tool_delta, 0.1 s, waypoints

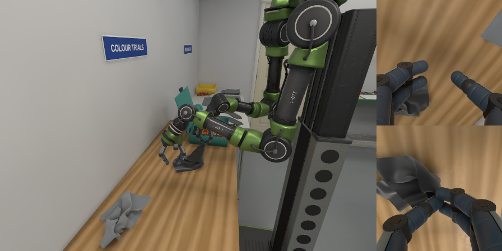R 85 487 932, -1 100 0, 97 1 -23, 0, tips 0 -4 146, 12 4 146, -12 5 147. L -71 481 744, -1 100 3, -98 -1 -18, 30, tips 0 24 146, 12 -23 147, -12 -23 147. Base. Camera 1494, 0 38 92, 100 0 0

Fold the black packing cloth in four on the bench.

R499533531500500503501t500523486i500483492m500482491 L490490504501503506501t500500500i500500500m500500500 B500501500
